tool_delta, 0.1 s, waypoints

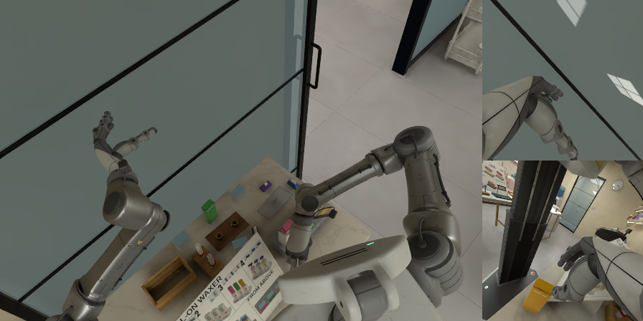R 100 1257 455, 6 96 -26, -43 -21 -88, 42, tips 14 22 134, 26 80 136, 7 80 135, -11 44 71. L -328 709 617, 34 8 94, 94 1 -34, 104, tips 9 10 133, 25 -112 135, 7 -113 135, -11 -113 131. Base. Camera 1438, -7 82 57, 100 8 0

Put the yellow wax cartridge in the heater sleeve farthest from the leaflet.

R500500500500500501499t500500500m500500500r500501500
